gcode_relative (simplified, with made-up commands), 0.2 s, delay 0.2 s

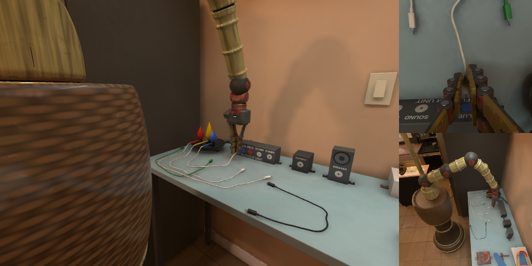R 685 -102 50, 0 0 -100, 16 99 0, 9. Base. Camera -72 -387 322, 82 52 -24, 54 -84 0

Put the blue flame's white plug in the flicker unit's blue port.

G91 G1 X0.6 Y-0.5 Z-0.2 A0.0 B0.0 C0.0 S0.5
